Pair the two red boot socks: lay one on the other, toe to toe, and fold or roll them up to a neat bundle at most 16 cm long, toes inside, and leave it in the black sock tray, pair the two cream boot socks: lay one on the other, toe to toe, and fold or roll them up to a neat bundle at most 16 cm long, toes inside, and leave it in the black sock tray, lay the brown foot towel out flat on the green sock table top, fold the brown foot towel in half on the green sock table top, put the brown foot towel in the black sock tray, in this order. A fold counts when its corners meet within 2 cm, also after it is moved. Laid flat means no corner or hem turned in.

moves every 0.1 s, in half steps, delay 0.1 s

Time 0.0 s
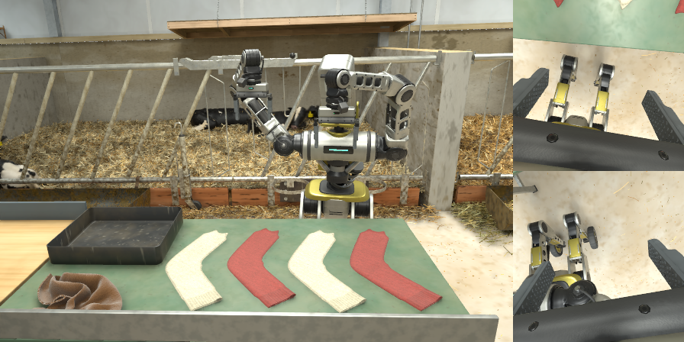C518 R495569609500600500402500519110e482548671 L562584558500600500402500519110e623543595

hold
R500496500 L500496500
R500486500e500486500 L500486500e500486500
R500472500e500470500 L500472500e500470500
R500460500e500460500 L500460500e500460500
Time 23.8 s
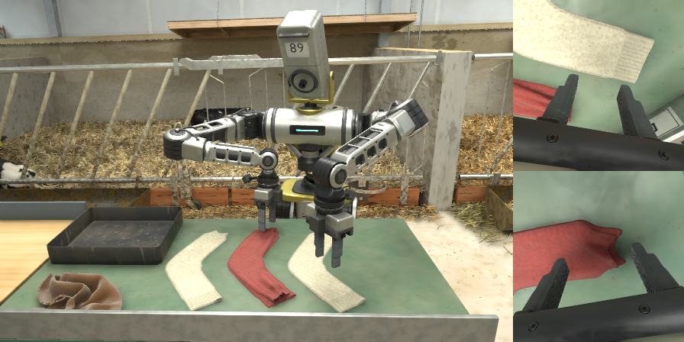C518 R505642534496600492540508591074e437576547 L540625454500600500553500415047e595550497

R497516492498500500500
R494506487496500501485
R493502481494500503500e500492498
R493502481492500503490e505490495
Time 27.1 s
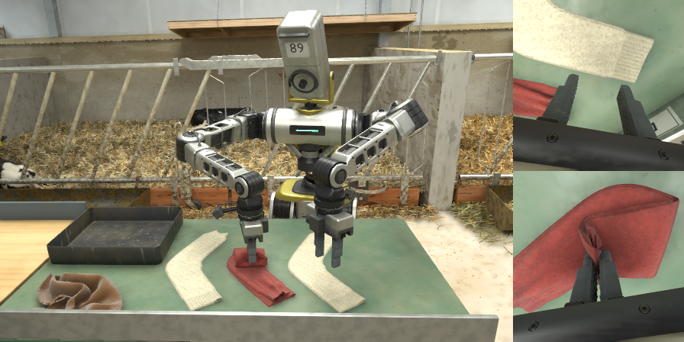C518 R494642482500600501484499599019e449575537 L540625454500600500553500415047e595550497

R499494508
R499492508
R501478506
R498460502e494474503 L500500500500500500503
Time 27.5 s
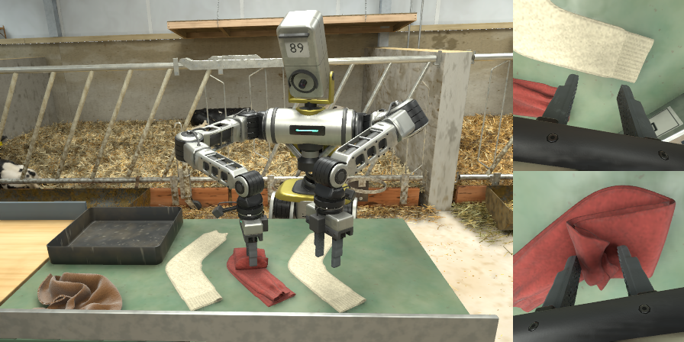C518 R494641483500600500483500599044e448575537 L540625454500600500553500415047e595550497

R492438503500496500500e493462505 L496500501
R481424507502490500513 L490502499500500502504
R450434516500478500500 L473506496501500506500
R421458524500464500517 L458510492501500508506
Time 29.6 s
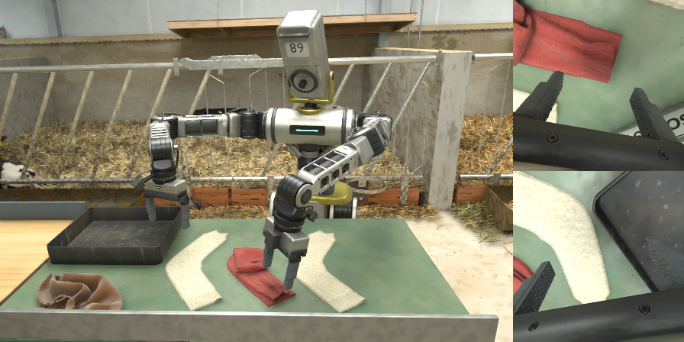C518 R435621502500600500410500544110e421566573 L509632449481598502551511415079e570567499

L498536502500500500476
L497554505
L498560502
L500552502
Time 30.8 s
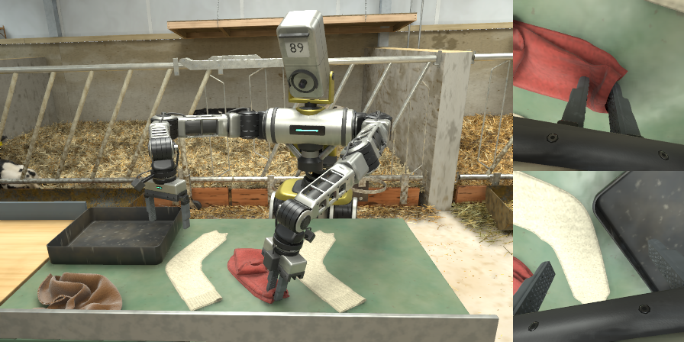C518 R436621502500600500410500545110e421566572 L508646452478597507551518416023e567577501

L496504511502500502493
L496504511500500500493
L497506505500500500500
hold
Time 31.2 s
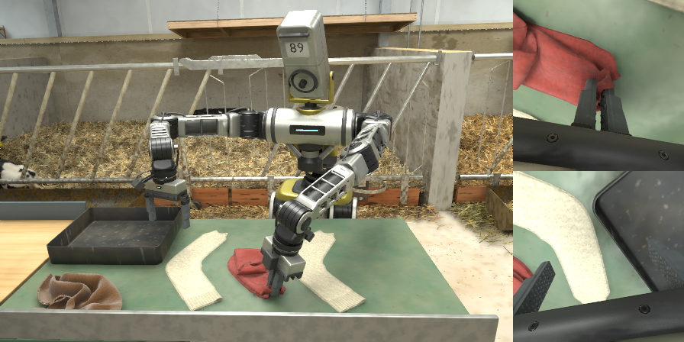C518 R436621502500600500410500545110e421566572 L506646454475596510550522416007e567577500

hold
L500506502
hold
L500506502
hold
L498504502
L497490507495502495500
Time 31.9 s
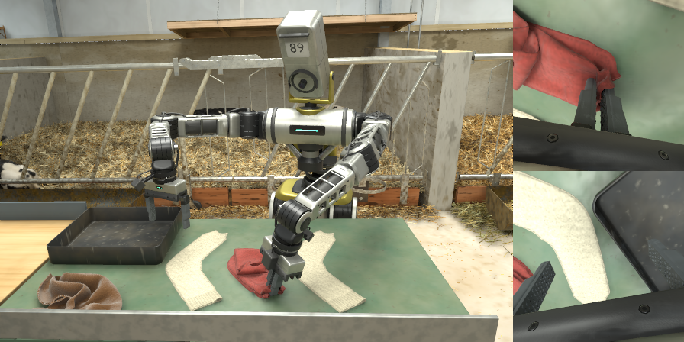C518 R436621502500600500410500545110e421566572 L506646455475596511550522416007e568577500

L494472515488504488500
L491452524481506483500
L488438530481510479490
L486436543485512480500e482426513
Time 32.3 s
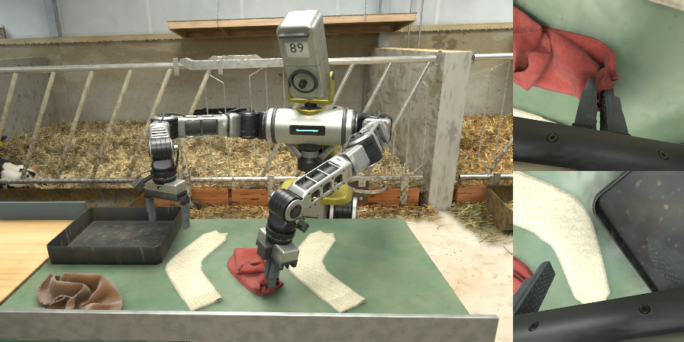C518 R436621502500600500410500545110e421567572 L505641458483598504549512414006e569569499

L480442554493514483500
L477452562500518486500
L473464567504520489500
L470486573503520491500
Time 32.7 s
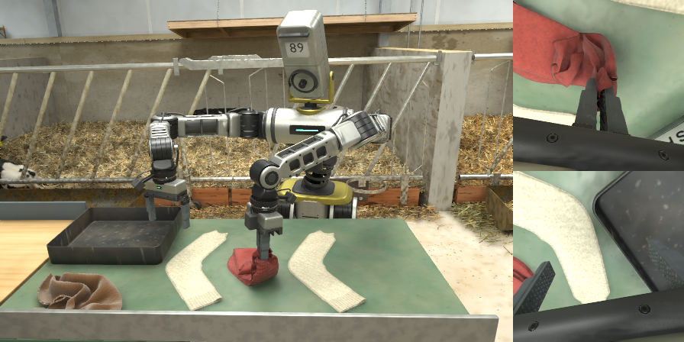C518 R436621502500600500410500545110e421566572 L501628468496600498540500408006e565557503

L471506575501520494500
L472526571502520498500
L475536562502518500500
L479544552502514500500
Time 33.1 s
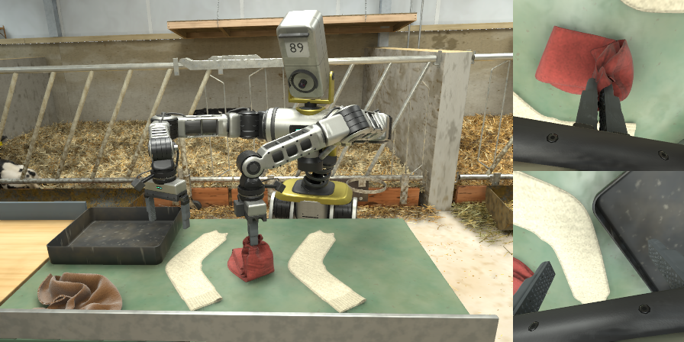C518 R436621502500600500410500545110e421566572 L495629484500600499526499403005e561554506

L482544543500512500500e488528502
L487540532500510500500e494530499
L492532526500506500516
L495516523500504500500
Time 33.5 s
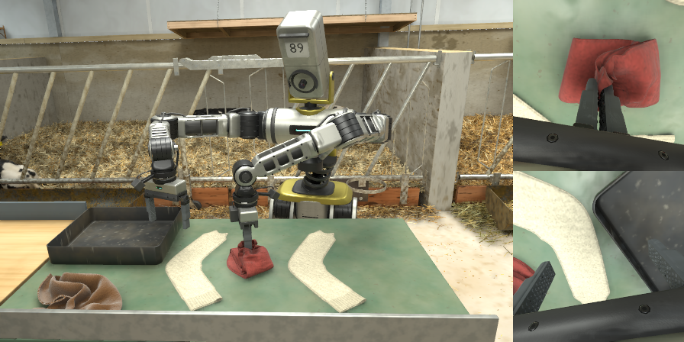C518 R436621502500600500410500545110e421566572 L491638493500600500517500401005e558559507

L498502525500502500522
L498494525
L499490522
L498476514
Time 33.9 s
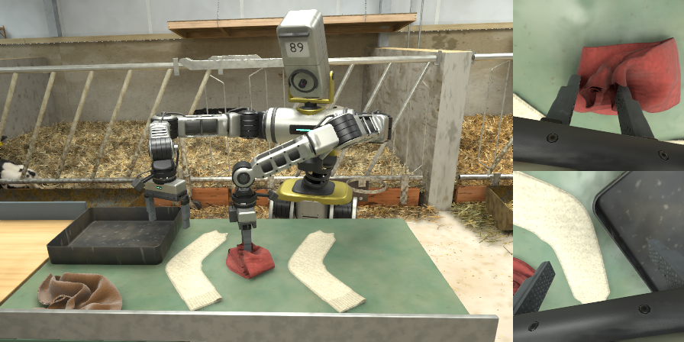C518 R436621502500600500410500545110e421566572 L490639499500600500515500401042e557559507

L501458504
L510434499
L523420495
L555432490
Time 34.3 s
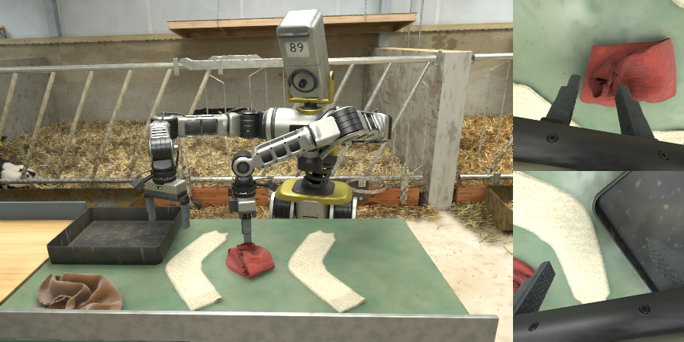C518 R435621502500600500410500545110e421566572 L491631500500600500515500401042e559553507

R502500500 L584456481
R510500497500496500500 L601478471500506500500
R521500493500494500500 L604494464500512500503
R541502488500490500500 L596506451502524500500e588494481
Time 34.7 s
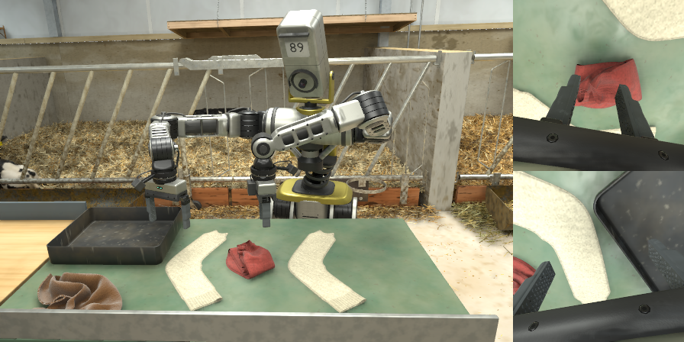C518 R436621501500600500410500544110e421566572 L506620496500600499514499401042e575544502

R558506485500484500500 L584510437502536500503
R572506481502480500500 L570516429500546498500
R580506478500478500500 L558520425500550498503
R582506478500478500500 L551522424500550500500
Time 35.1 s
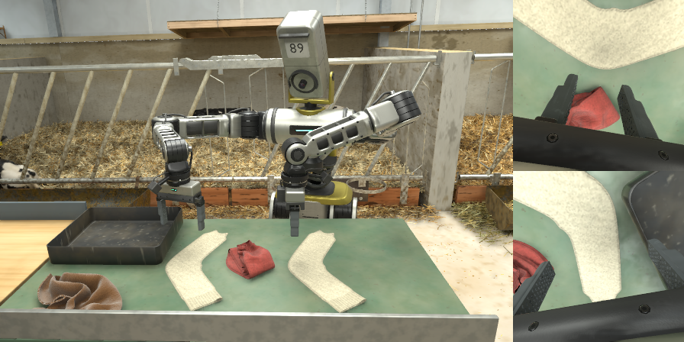C518 R448622498500600500406500534110e424567566 L525622484500600500489500401048e592545498

R582506480500478500500 L550522426500550500504
R582506478500478500500 L548520426500552500500
R582506478500478498500 L548520426500552500503
R582508478500478498500e537494452 L548520426498552500500
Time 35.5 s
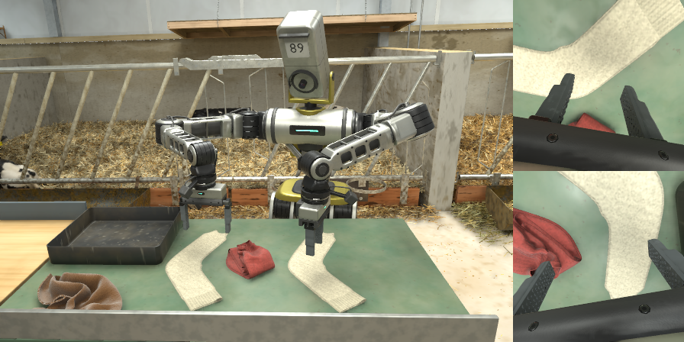C518 R465623494499600500402499518110e430567556 L535626468500600500453500412055e599552496

R580508478500478500500e541494451 L548520426498552500500
R576504479500480500500 L546520428500550498500
R570504482500482500500 L541518437500544498504
R555504486500486500500 L529514451498534500500
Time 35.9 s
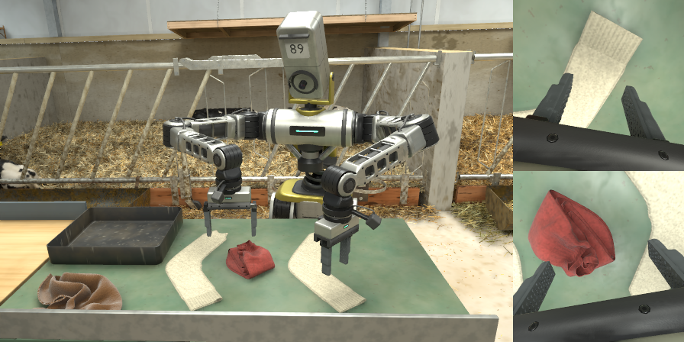C518 R483625489500600500400500502110e438567546 L546631452500600500424500435058e602560495

R539502490500490498500 L521508467498524500500
R519502495500494498500 L512504482500514500500
hold
hold
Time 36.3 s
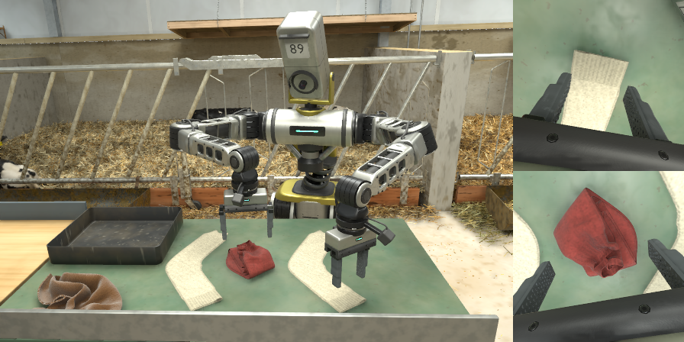C518 R491626487500600500400500494110e444567541 L551633444500600500413500450062e601563494

hold
R504516497
R509534493
R513554490
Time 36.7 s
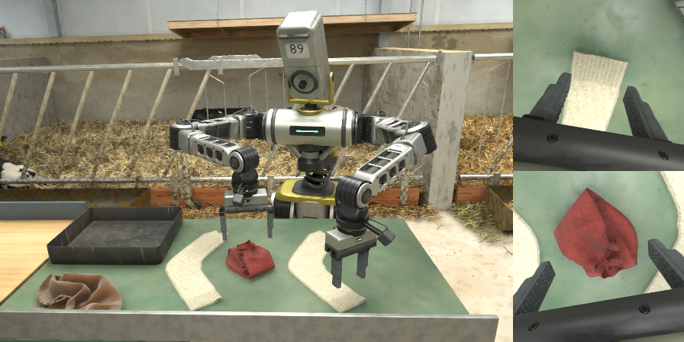C518 R492627486500600500400500493110e444568540 L551633444500600500413500451062e601563494

R514564488
R513566490
R511558492
R506544497
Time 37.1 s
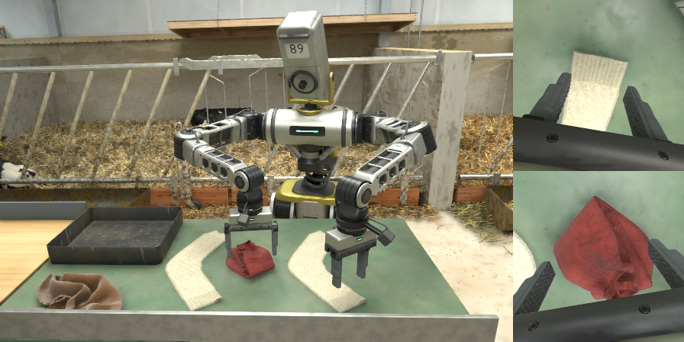C518 R495639484500600501400500493110e447574538 L551633444500600500413500450062e601563494

R502532498
R500518500
hold
hold
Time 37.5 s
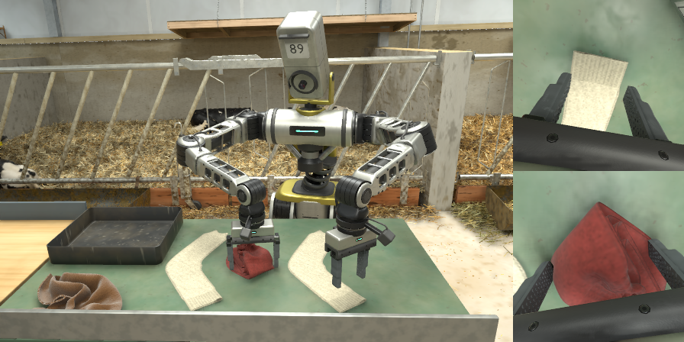C518 R495647484500600500400500493110e449578537 L551633444500600500413500450062e601563494

R500502500500500500472
hold
hold
R500502500
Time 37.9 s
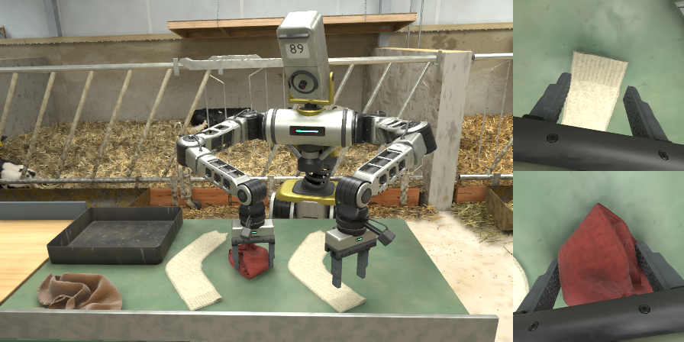C518 R495647484500600500400500493082e449578537 L551633444500600500413500450062e601563494

R500502500500500500490
R500502500500500500490
R500502500500500498490
R500502500500500498490
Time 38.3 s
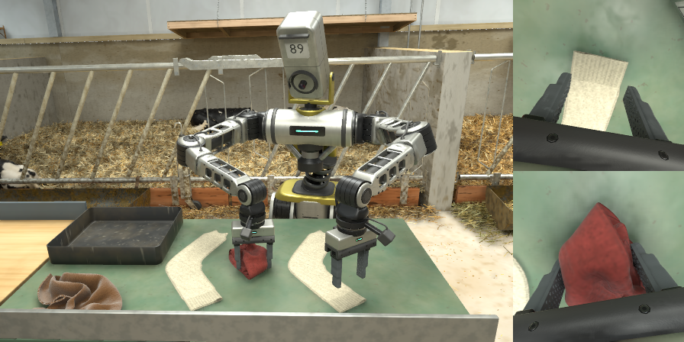C518 R495647484499600500400499493072e449578537 L551633444500600500413500450062e601563494

R500504500500500500490
R500504500500500500500
hold
R500502502500500498490
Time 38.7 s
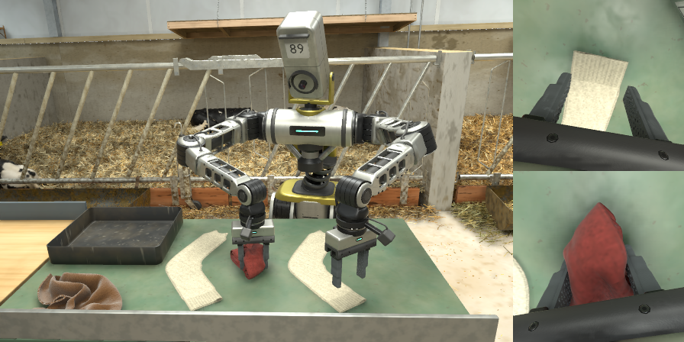C518 R495647484499600500400499494053e449578537 L551633444500600500413500450062e601563494

R500504502500500498490
R500504500500500500490
R500504500500500500490
R500504500502500500493
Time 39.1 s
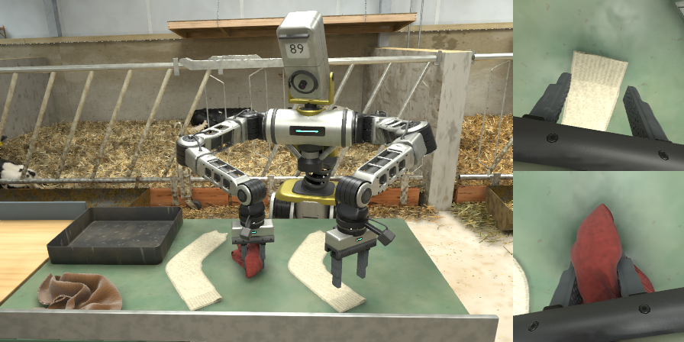C518 R495647484500600500400500494034e449578537 L551633444500600500413500450062e601563494

R500504502
hold
R500504502500500498490
R500504500500500498490
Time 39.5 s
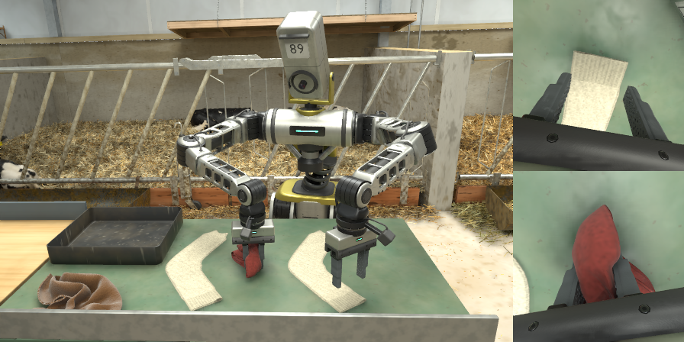C518 R495647484499600500400500494028e449578537 L551633444500600500413500450062e601563494

R500504500500500500493
hold
hold
hold
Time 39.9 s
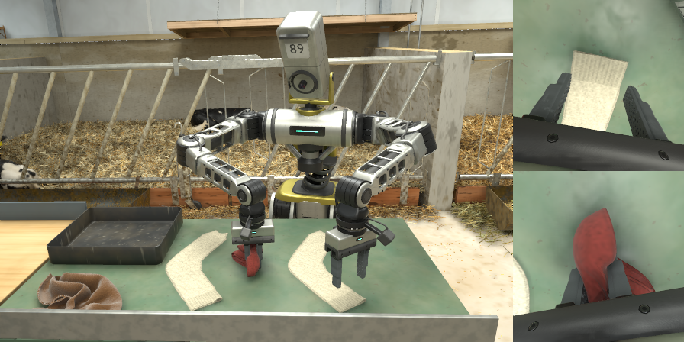C518 R495647484500600500400500494017e449578537 L551633444500600500413500450062e601563494

hold
R495484505500500500507
R489460510
R484432513
R478414515
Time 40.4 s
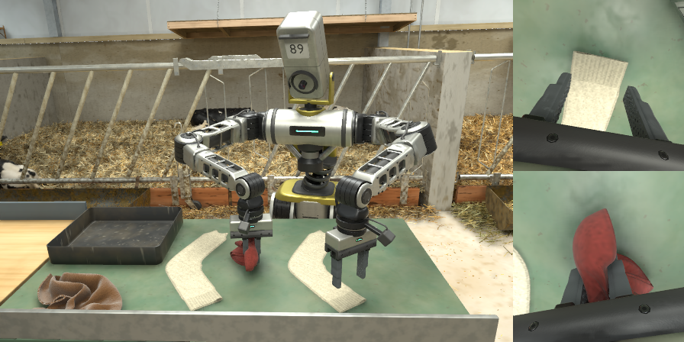C518 R494641485500600500400500494018e447576538 L551633444500600500413500450062e601563494

R469406521502504500500
R460408528502510500500
R443418539505524503500
R424434550507540505500e453460553
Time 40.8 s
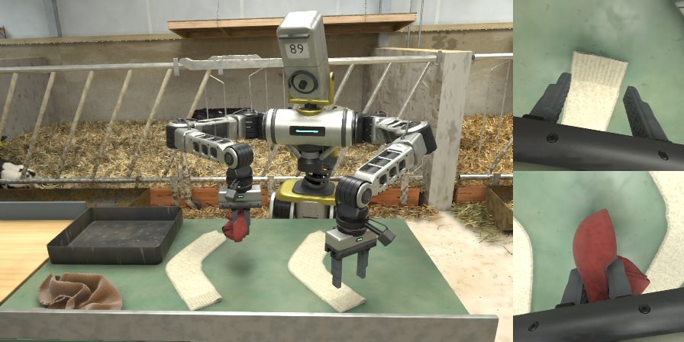C518 R486622490500600500400500499018e440567543 L551633444500600500413500450062e601563494

R411456558507552507500
R406474562509558509500
R406488564509560509500
R404492563509562509500
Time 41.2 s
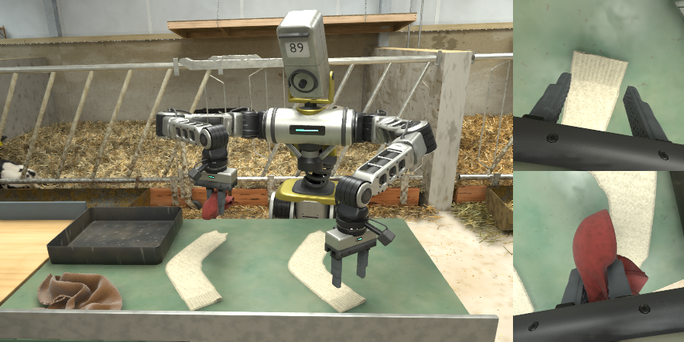C518 R465613504495600508410493542017e428561560 L551633444500600500413500450062e601563494

R404494565509564509500
R404496565509564509500
R406496562509562509500
R406496560509562509500
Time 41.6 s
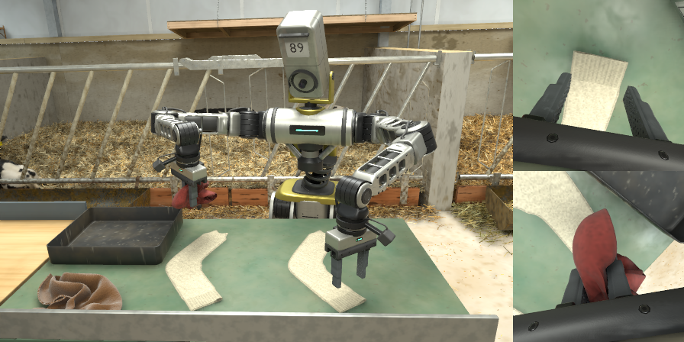C518 R447612517495599515435485574017e422562572 L551633444500600500413500450062e601563494

R404496563510562511500
R404500563510562511500e487504563
R406512562507560509500e490506558
R412526560507554507500
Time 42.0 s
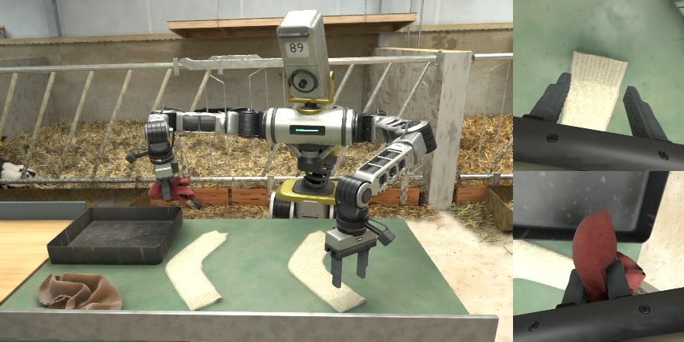C518 R426612530498597524476476594017e418564586 L551633444500600500413500450062e601563494

R425550552507542505500
R439570539505528505500
R457582527503514504500
R472586518500506502500
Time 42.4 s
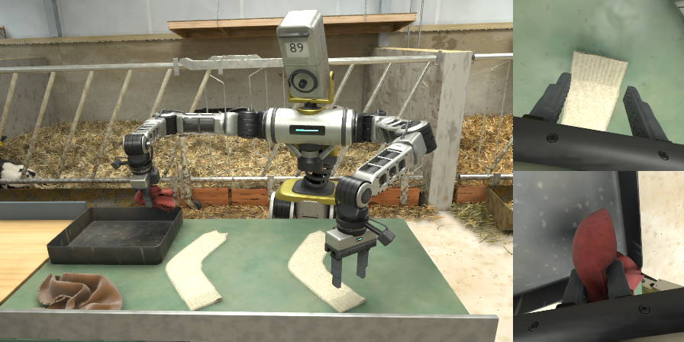C518 R411624540502596528503472596017e417568596 L551633444500600500413500450062e601563494

R484586515
R492580513
R506558511
R520532509498500500516
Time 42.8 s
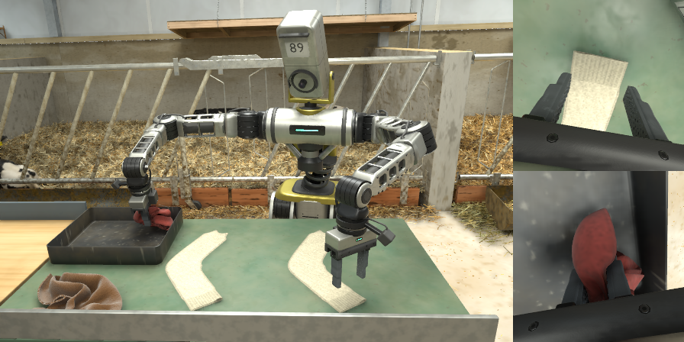C518 R408641543501596528505472596017e417571598 L551633444500600500413500450062e601563494

R519510503
R508496497500500500540
R501490494500500500533
R499488494
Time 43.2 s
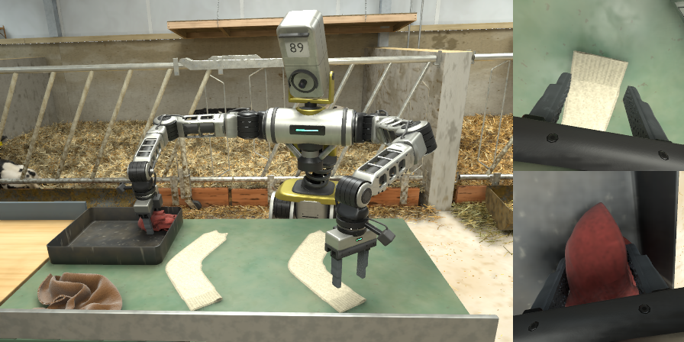C518 R411643544501596527505472596066e417572598 L551633444500600500413500450062e601563494

hold
hold
hold
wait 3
R500478498
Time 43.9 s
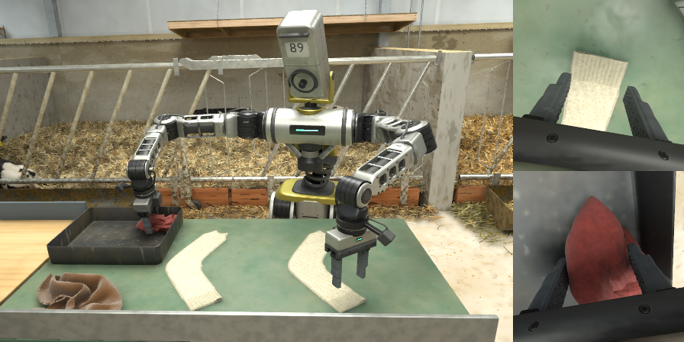C518 R411642543501596527505473596066e417572598 L551633444500600500413500450062e601563494

R499452494
R501424492
R506406489
R536406485496502501500
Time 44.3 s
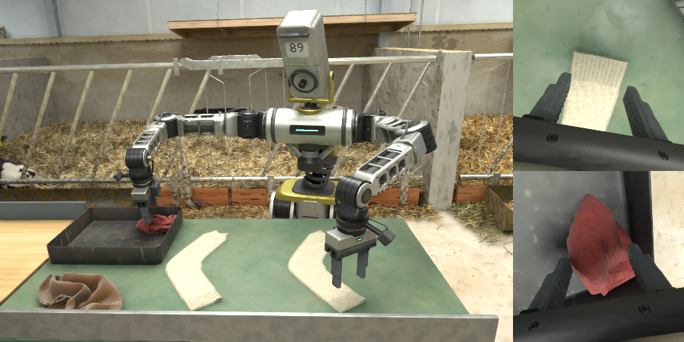C518 R411630542501596527505473596066e417570598 L551633444500600500413500450062e601563494

R574422479492504501500e501480496
R606456476488508502500e501484494
R628484475486510502500e501488482
R638500474486510500500
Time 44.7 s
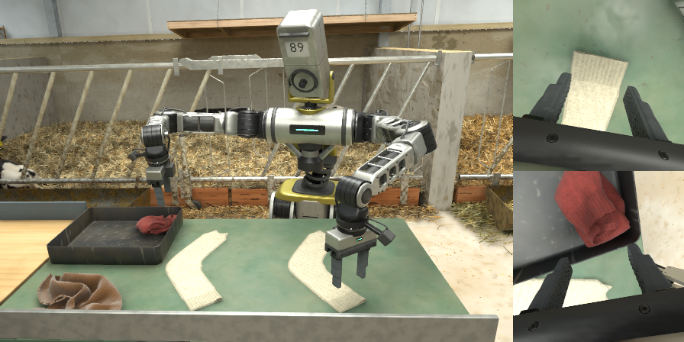C518 R428616537501598520509480598066e417567598 L551633444500600500413500450062e601563494

R640502473486508500500
R640504475486502500500
R642506477486496498500e511484428
R643510481488488498500e519482412
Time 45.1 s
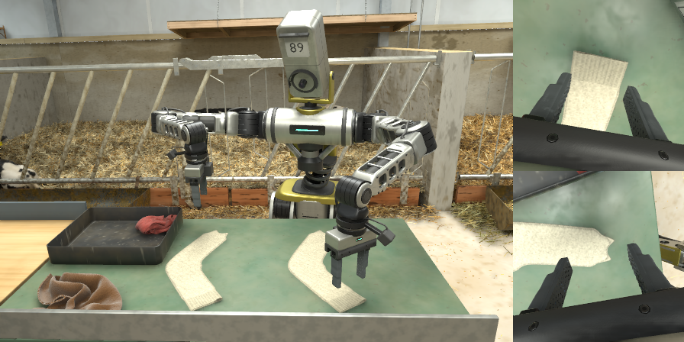C518 R458616532500600510512490599066e417565588 L551633444500600500413500450062e601563494

R641514483490480498500e533480396
R641518485491470497500
R642520489493462497500 L500500500
R643524493495452497500
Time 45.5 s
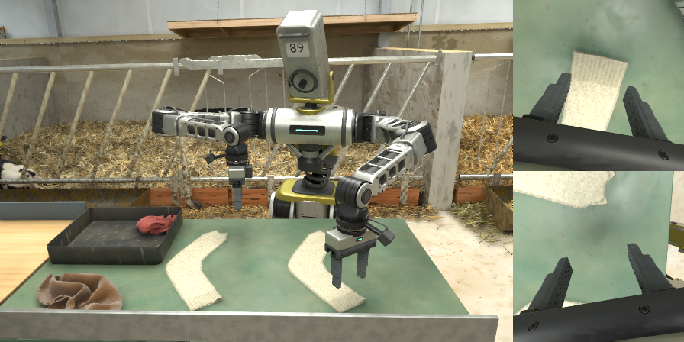C518 R487619529499600503495497600066e424561567 L551633444500600500413500450062e601563494

R641526495495442497497
R635528498498438498500e603506392
R629530499500436498500e610508407
R625530500500434498500
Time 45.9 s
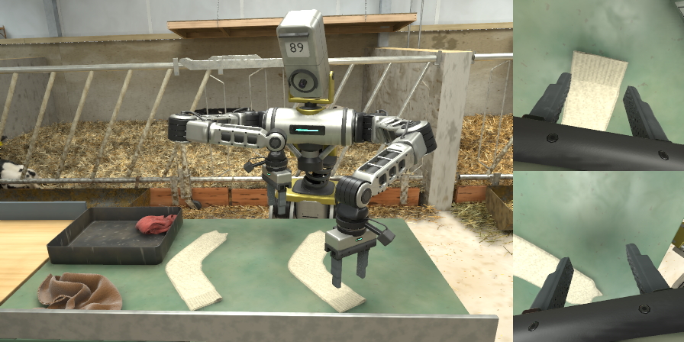C518 R516624528499600500455499589063e443561542 L551633444500600500413500450062e601563494

R623528500500434498500
R613526501500438498500
R599524501500446498500
R575518501500460498500
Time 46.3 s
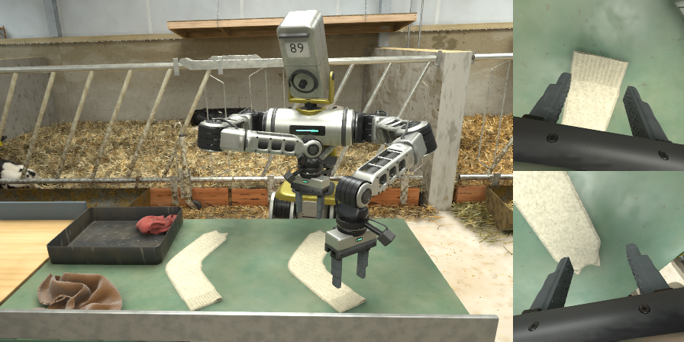C518 R541630528499600500420499560063e467565528 L551633444500600500413500450062e601563494

R551512501500474498500
R526506500500486498500
hold
hold
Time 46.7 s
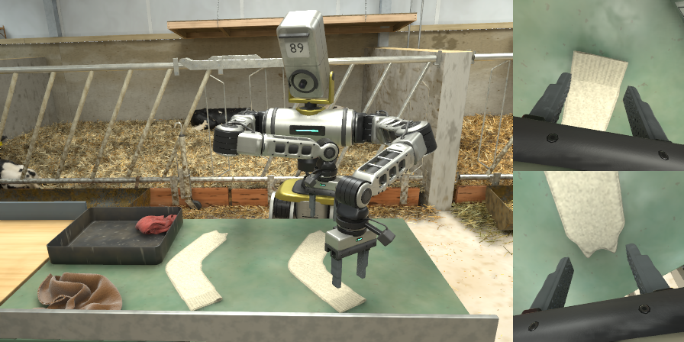C518 R550632528499600500411499545063e479567525 L551633444500600500413500450062e601563494

hold
R500520498500500500489 L500518500500500500489
R500538498500500500476 L500536500500500500476
R500554498 L500554498
R499560496 L500558498
